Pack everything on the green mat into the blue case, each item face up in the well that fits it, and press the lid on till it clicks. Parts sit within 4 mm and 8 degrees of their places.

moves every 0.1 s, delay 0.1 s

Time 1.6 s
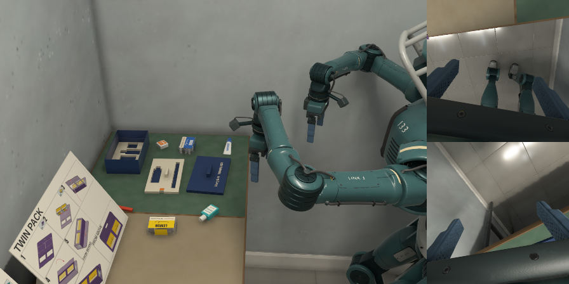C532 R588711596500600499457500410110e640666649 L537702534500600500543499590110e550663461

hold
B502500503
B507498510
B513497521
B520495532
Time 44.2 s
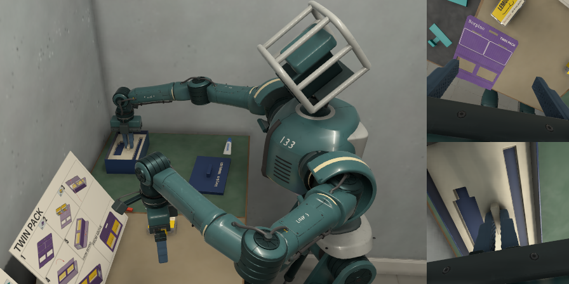C532 R419752641500600499600500494009e491684626 L470702461500600501481500598110e523662410

hold
R500500500500500500510
R500500500500500500507
hold
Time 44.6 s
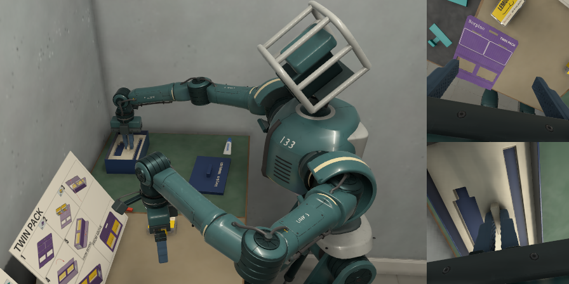C532 R419753641500600499600500494016e491684627 L470702461500600501480500598110e523662410

hold
R500499500
R500490500
R502480501
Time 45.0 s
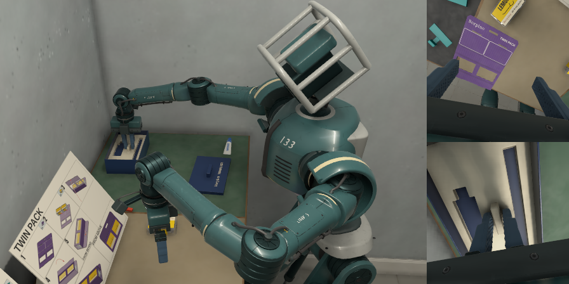C532 R419752641500600499600500494016e492684627 L470702461500600501480500598110e523662410

R513475503
R525475505500501500528
R539484508
R548494509
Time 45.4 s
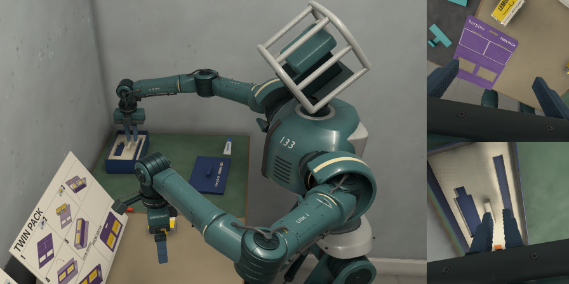C532 R426742642500600500600500493020e504679640 L470702461500600501481499598110e523662410

R553499510499501500500
R554500509
R554500510499501499500
R554501510500502499500
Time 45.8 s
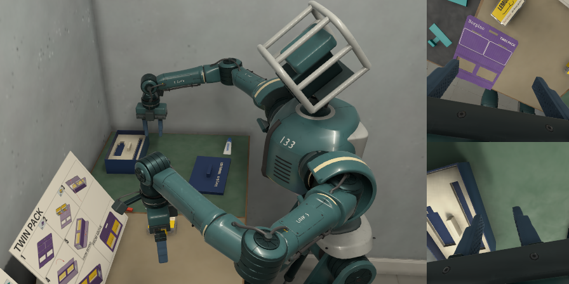C532 R449741647499600500600501493044e527675653 L470702461500600501481499598110e523662410

R553501510
R553500510499501499500e550491511
R553500509499501499500e550492506
R553501509e550492502
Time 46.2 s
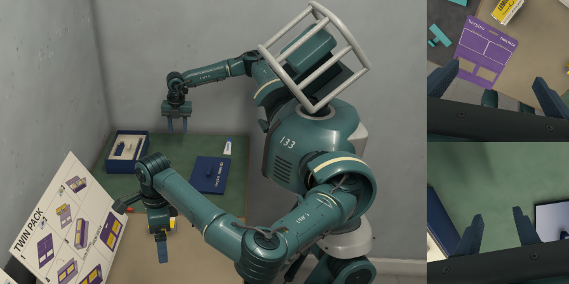C532 R472741651500600500600500490044e549671658 L470702461500600501480499598110e523662410

R553500510500501500500e550491498
R553500509500502500500e551490494
R554503509499502499500e550491491
R551506508e545492488
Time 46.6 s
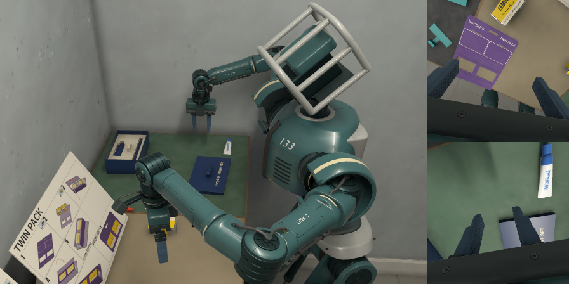C532 R496741655500600500599501488044e571667655 L470702461500600501481499598110e523662410

R545513507500501499500e538493488
R537520506500501499500e528497490
R524523506500501500500
R514524506500501500500
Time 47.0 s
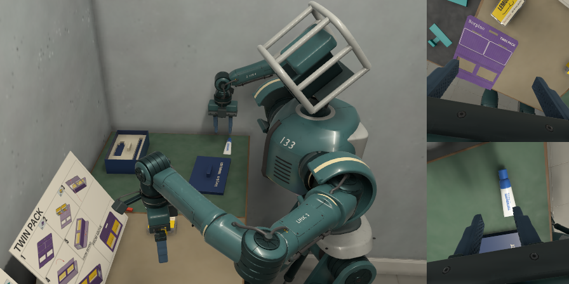C532 R514748658500600500599500486044e584665651 L470702461500600501480499598110e523662410

R507518504
R503512501
R500506500
hold
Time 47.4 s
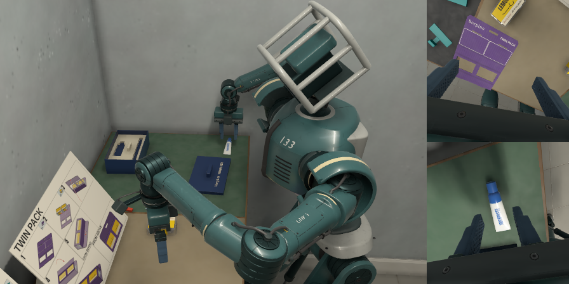C532 R516755659500600500599500486044e583666651 L470702461500600501480500598110e523662410

hold
hold
R500504500
R499508500
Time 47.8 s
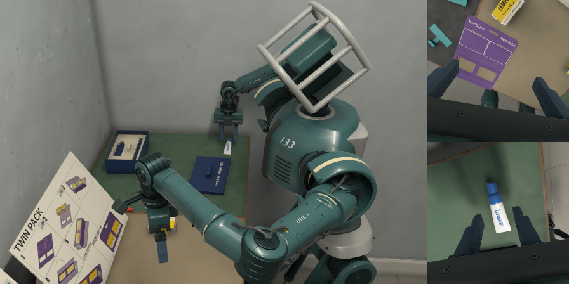C532 R516756659500600500599500486044e583666652 L470702461500600501480499598110e523662410

R499513500
R500516500
R500513500
R500509500e499504501
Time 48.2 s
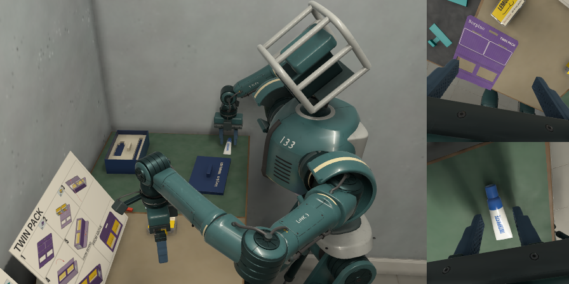C532 R516762659500600500599500486044e580667653 L470702461500600501480500598110e523662410

hold
R500501500
hold
R500500500500500500460
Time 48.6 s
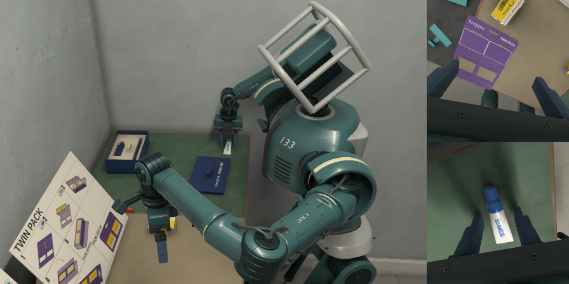C532 R516763659500600500599500486044e580668653 L470702461500600501480499598110e523662410

R500500500500500500460
R500500500500500500462
hold
hold
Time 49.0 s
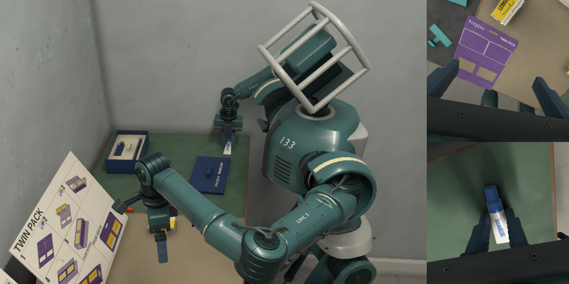C532 R516763659500600500599500486023e580668653 L470702461500600501481500598110e523662410

hold
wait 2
R500495500
R500489500
R500480500
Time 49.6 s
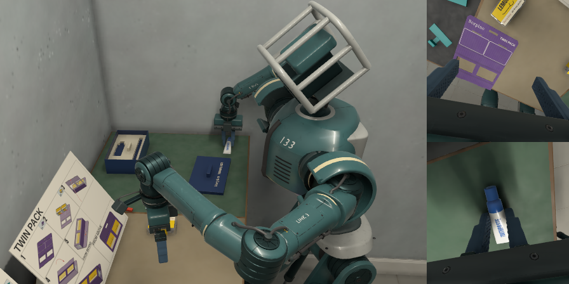C532 R516760659500600500599500486023e581667652 L470702461500600501481500598110e523662410

R500472500
R500466500e513495494
R501465500e512497494
R500468500
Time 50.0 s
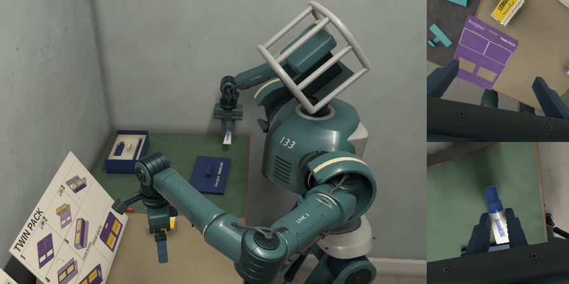C532 R516746659500600500599500486023e586665650 L470702461500600501481500598110e523662410

R500473500
R500482500
R500490500
R500496500
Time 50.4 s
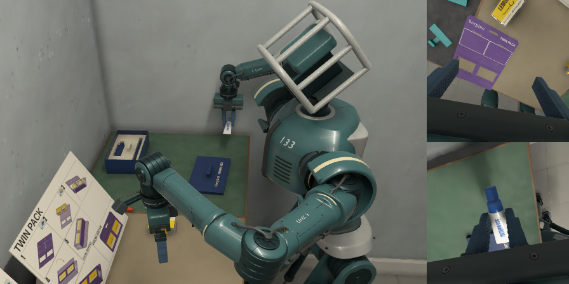C532 R516738659500600500599500486023e588663649 L470702461500600501481500598110e523662410

hold
hold
B500500501
B498498509
B494495524
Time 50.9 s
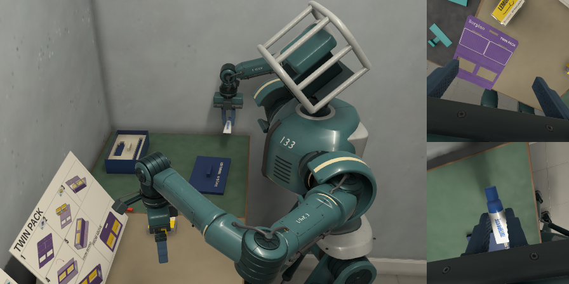C532 R515738659500600500599500487023e587663649 L471702460500600501480499598110e525662410

B489492541
B485489555
B484487563
B483486566
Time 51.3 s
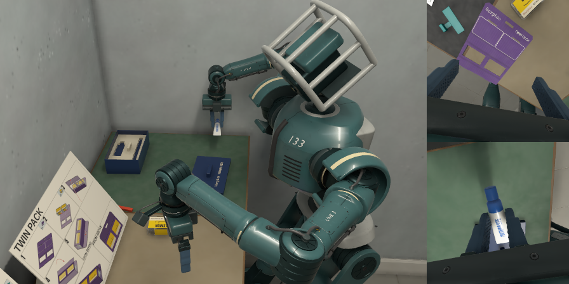C532 R500738653500600500600500502023e573663655 L487702450500600501465499594110e548662409

B484486565
B486488558
B488490547
B492493532
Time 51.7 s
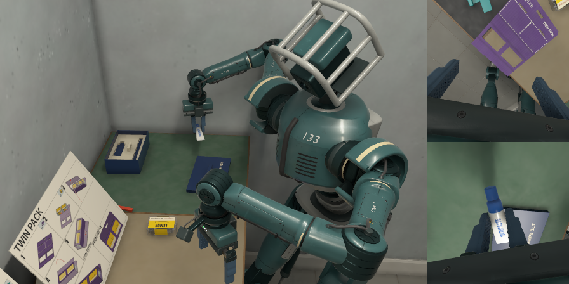C532 R484738645500600500598500520023e555663659 L507702442500600501449499586110e574662413

B496497514
hold
hold
hold
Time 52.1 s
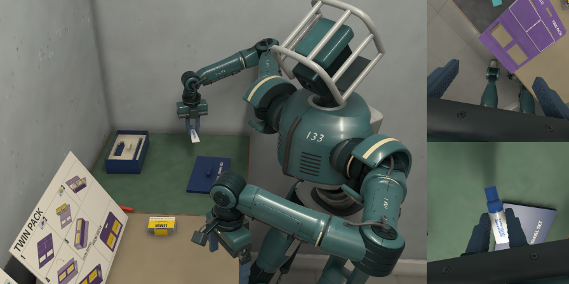C532 R482738643500600500598500522023e553663659 L510702442500600501447499585110e577662414

hold
R490500500500501500500
R478500500500502500500
R465500500500503500500
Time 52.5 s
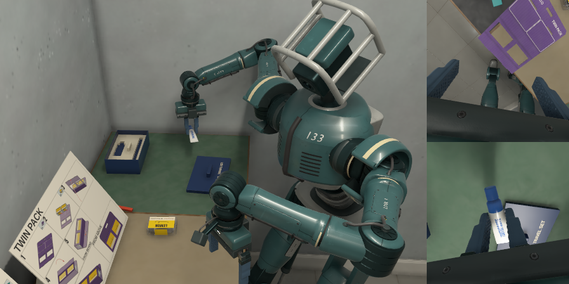C532 R477738643500600500598500521023e548663660 L510702442500600501447499585110e577662414

R457500500500504500500
R451500500500505500500e454510497
R448500500500506501500e453512494
R447500500501506501500e454513491
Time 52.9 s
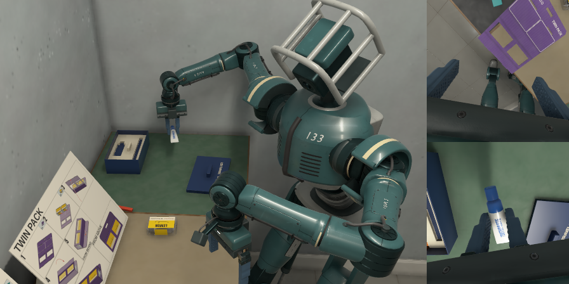C532 R457738643501600499599500513023e529667659 L510702442500600501447500585110e577662414

R446499500501506501500
R447499500500506501500
R447500500500506501500
R447501500501506500500
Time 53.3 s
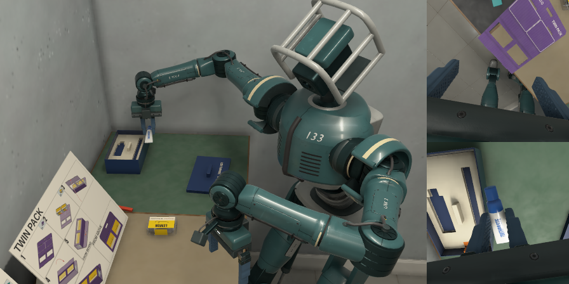C532 R433738643500600499600500504023e507672651 L510702442500600501447500585110e577662414

R448502500501505500500
R453508500501505501500
R462515501501505501500
R475521501501504501500
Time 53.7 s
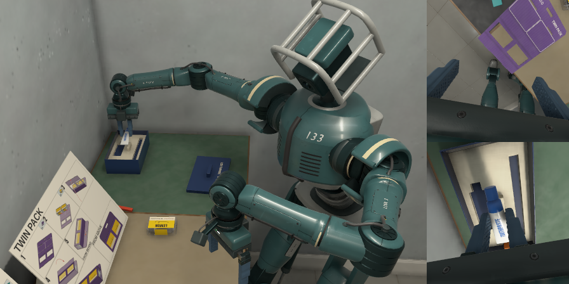C532 R413741643500600499600500496023e488677636 L510702442500600501447500585110e577662414

R487523501
R495518502501501501500
R498512501
R500506501500500500500
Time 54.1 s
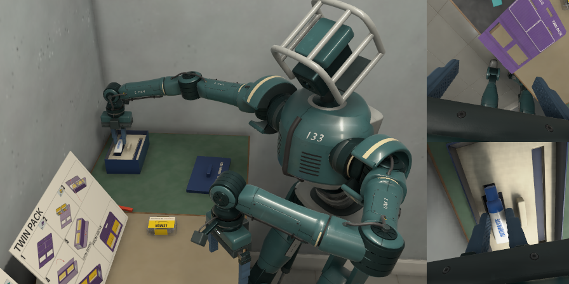C532 R410749643499600500600501494023e483681630 L510702442500600501447500585110e577662414

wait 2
R500500500
hold
R498501499
R497501499
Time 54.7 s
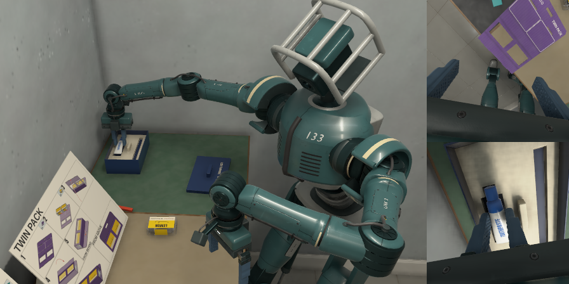C532 R410750644500600499600500494023e482682629 L510702442500600501447500585110e577662414

R498502499
R499503500
R500504499
R500505499
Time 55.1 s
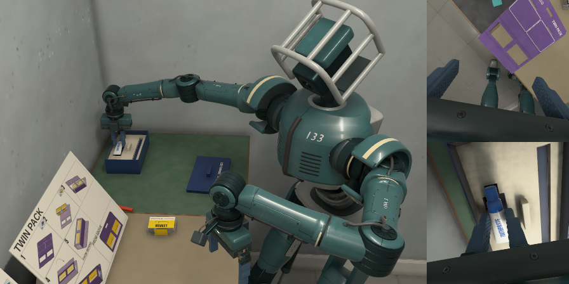C532 R409751643500600499600500494023e481682628 L510702442500600501447500585110e577662414

R500505500
R500503500
R500501500
hold
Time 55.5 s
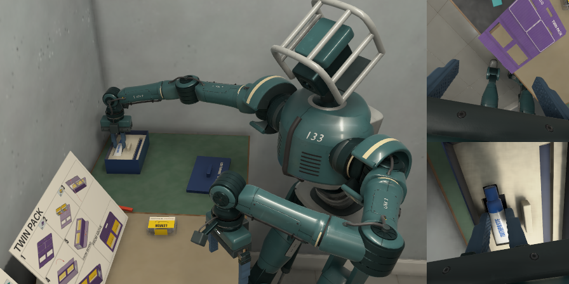C532 R409753643500600499600500494023e481683627 L510702442500600501447500585110e577662414

hold
R500500500500500500510
R500500500500500500507
hold
hold
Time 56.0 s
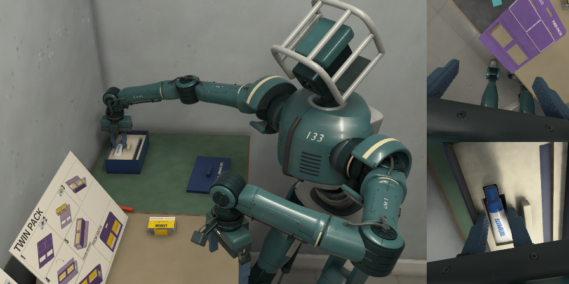C532 R409753643500600499600500494030e481683627 L510702442500600501447500585110e577662414

R500498500
R500494500
R500488501
R500481500
R500478500
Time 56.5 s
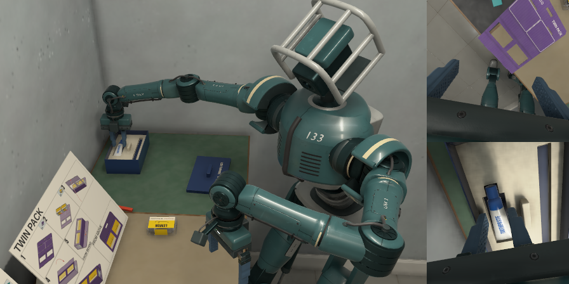C532 R409749643500600500600500494030e482681629 L510702442500600501447500585110e577662414

R500478500
R500482500
R500488500
R500494500
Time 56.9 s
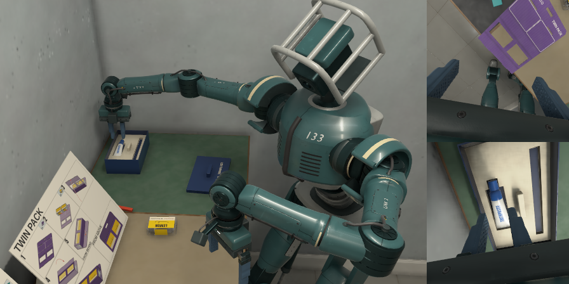C532 R409740643499600500600500494030e483678630 L510702442500600501447500585110e577662414

hold
hold
hold
B497502505
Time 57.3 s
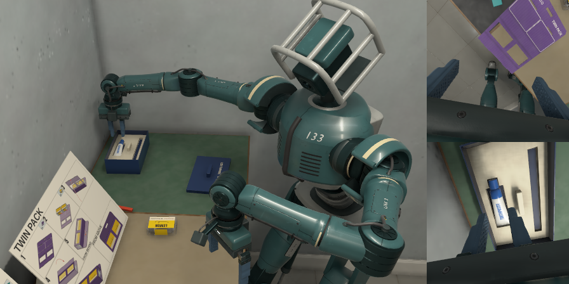C532 R409739643500600500600500494030e483678631 L510702442500600501447500585110e577662414

B487506518
B476511533
B471513539
B477510531
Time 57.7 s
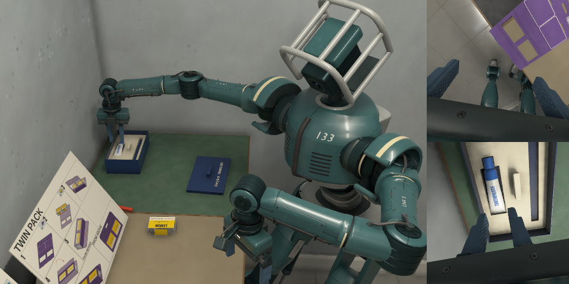C532 R411739629500600499600500503030e485678623 L527702437500600501440499580110e597662415

B490504514
hold
hold
hold
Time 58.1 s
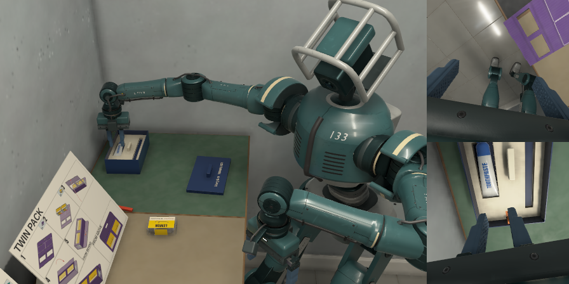C532 R411740626500600500600500505030e486678621 L532702436500600501438500579110e603662415

hold
hold
hold
hold
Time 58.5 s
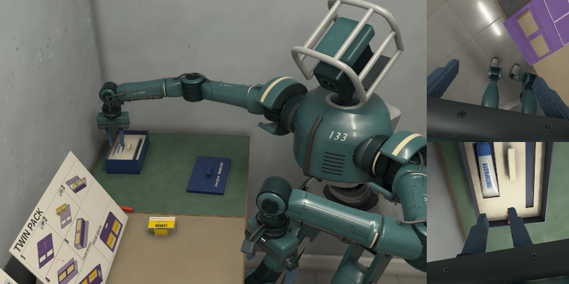C532 R411740626500600499600500505030e486678621 L532702436500600501438500578110e603662415

R501500498500499500491
R502500489500496501500
R505500478501493502500
R509500465501486503500
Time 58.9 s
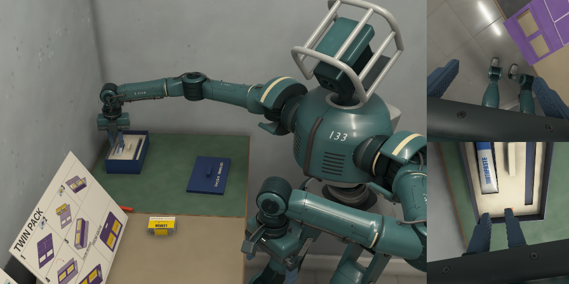C532 R412739621498600500599502511021e488677624 L532702436500600501438500578110e603662415

R511500455502480504500
R512500448503477504500
R512500447503476504500
R513500446503475504500
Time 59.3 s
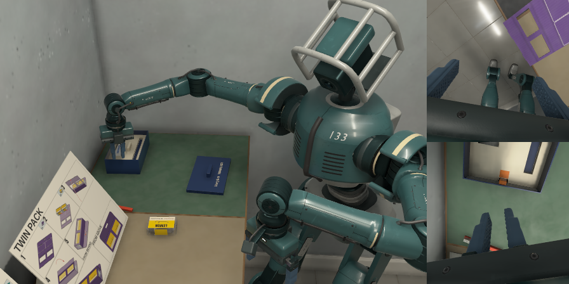C532 R417739600491600503590507542021e490677628 L532702436500600501438500578110e603662415

R514500445504474504500
R513502446504475504500
R513506449505476503500
R512515455506475503500
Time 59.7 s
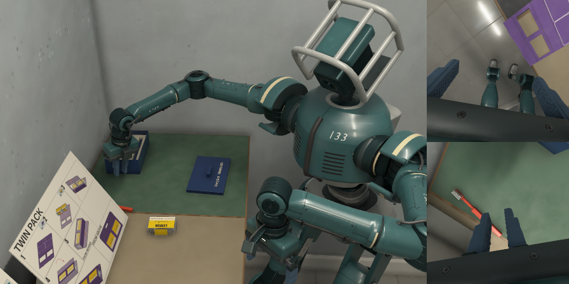C532 R423741576484599505567507573021e487678624 L532702436500600501438500578110e603662415

R510522463506475504500
R505526475505477503500e494505489
R502526485505480503500e494504489
R500521491504485502500
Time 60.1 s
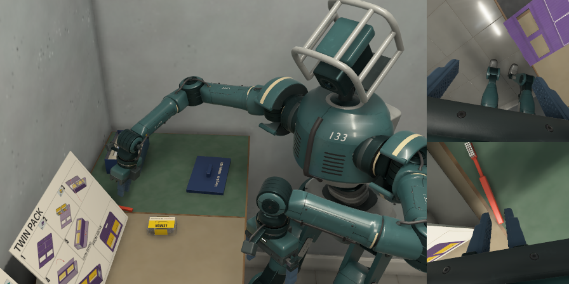C532 R426751564477597507538502592021e484681618 L532702436500600501438500578110e603662415

R499514494503490501500
R499507498
hold
R500500500
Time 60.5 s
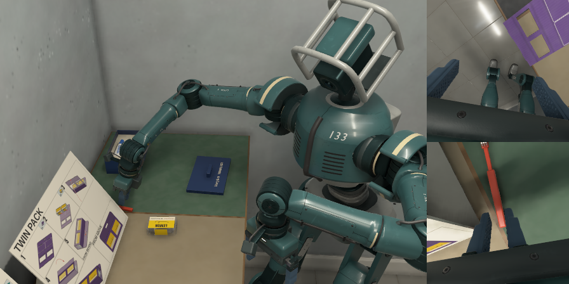C532 R425755563476597507530500596021e483682616 L532702436500600501438500578110e603662415

hold
hold
R501504500
R501508500
R501513500
